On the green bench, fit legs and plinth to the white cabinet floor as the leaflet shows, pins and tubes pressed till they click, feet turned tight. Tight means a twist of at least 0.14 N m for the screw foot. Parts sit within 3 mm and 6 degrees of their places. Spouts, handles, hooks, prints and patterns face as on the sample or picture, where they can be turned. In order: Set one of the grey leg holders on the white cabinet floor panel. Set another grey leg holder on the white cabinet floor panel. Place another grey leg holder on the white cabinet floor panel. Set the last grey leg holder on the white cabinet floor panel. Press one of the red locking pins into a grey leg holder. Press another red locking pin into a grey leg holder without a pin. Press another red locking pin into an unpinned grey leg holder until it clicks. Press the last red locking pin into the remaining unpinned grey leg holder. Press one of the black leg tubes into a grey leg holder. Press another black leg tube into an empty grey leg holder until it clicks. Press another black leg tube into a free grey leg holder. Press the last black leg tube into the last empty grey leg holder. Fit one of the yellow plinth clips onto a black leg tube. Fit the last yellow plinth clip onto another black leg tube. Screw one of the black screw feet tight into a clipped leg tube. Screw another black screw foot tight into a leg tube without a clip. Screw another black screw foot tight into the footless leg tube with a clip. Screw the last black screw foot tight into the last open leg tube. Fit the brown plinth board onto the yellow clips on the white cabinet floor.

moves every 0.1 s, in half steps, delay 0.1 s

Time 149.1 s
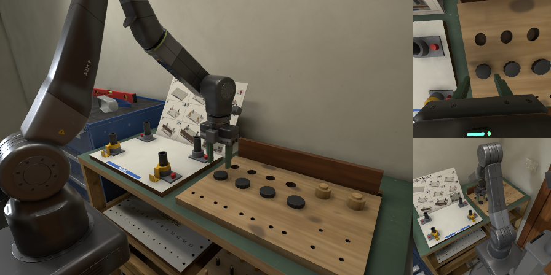C522 R506595424499600500579501438056e451466400

hold
hold
R497520500
R498542499
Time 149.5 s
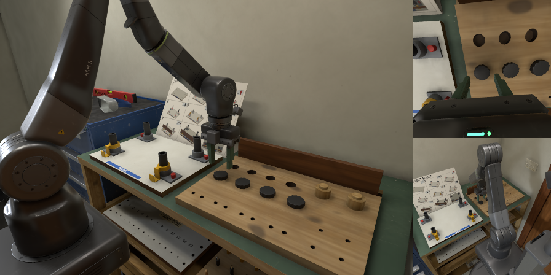C522 R507596424500600500579500438056e452466400

R498548499
R498538499500500500460
R498522499500500500460
R498506499501500498460
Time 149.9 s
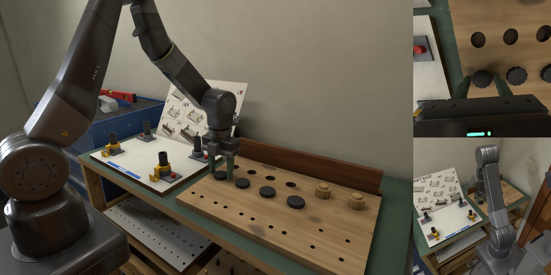C522 R507605424500600500579500438056e457471405

hold
R497498498500500500500
R498498499500500500460
R498496499500500500490
